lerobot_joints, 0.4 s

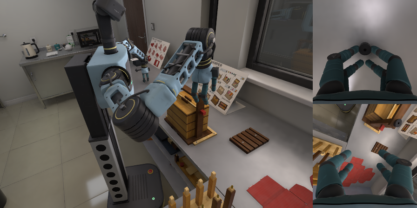R joints 106 78 -75 116 106 -101 -6, 412 -298 404, 19 15 -97, 64 73 24, 59, tips 18 -38 131, 19 38 131, -19 38 131, -19 -38 131. L joints 72 88 -130 48 -43 50 34, 215 726 23, 0 0 -100, -1 100 0, 22, tips 19 19 131, 19 -19 131, -19 -10 128, -19 9 128. Torso joints 783. Base. Camera 183 -857 753, 6 84 -54, 99 -12 -9
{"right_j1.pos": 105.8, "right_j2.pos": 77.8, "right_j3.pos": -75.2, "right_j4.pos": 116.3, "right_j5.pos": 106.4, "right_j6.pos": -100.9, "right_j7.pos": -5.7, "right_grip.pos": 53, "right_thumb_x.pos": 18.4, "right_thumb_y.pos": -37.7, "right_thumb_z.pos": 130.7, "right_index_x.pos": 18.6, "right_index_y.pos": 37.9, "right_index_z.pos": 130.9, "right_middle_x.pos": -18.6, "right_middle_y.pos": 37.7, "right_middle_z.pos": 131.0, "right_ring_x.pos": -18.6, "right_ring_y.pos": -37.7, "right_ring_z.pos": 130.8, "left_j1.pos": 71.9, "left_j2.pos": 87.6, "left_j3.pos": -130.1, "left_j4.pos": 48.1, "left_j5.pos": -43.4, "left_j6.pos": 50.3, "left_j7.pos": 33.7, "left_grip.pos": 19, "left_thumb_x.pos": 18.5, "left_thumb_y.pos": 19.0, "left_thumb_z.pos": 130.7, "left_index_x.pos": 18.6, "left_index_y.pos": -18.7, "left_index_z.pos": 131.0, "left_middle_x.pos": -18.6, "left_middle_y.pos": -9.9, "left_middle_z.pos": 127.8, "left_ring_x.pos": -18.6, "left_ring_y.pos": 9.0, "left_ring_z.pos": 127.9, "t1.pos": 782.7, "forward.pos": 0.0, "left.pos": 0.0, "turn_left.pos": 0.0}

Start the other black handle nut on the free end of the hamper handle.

{"right_j1.pos": 105.8, "right_j2.pos": 77.9, "right_j3.pos": -75.3, "right_j4.pos": 116.3, "right_j5.pos": 106.4, "right_j6.pos": -100.7, "right_j7.pos": -5.8, "right_grip.pos": 53, "right_thumb_x.pos": 18.4, "right_thumb_y.pos": -37.3, "right_thumb_z.pos": 130.8, "right_index_x.pos": 18.6, "right_index_y.pos": 38.4, "right_index_z.pos": 130.9, "right_middle_x.pos": -18.6, "right_middle_y.pos": 37.8, "right_middle_z.pos": 131.0, "right_ring_x.pos": -18.6, "right_ring_y.pos": -38.0, "right_ring_z.pos": 130.9, "left_j1.pos": 76.3, "left_j2.pos": 108.9, "left_j3.pos": -103.1, "left_j4.pos": 80.2, "left_j5.pos": -80.6, "left_j6.pos": 65.5, "left_j7.pos": 57.6, "left_grip.pos": 6, "left_thumb_x.pos": 18.5, "left_thumb_y.pos": 16.6, "left_thumb_z.pos": 130.9, "left_index_x.pos": 18.6, "left_index_y.pos": -14.5, "left_index_z.pos": 130.3, "left_middle_x.pos": -18.6, "left_middle_y.pos": -15.5, "left_middle_z.pos": 130.2, "left_ring_x.pos": -18.6, "left_ring_y.pos": 14.9, "left_ring_z.pos": 130.2, "t1.pos": 783.3, "forward.pos": 0.0, "left.pos": -0.1, "turn_left.pos": 0.0}
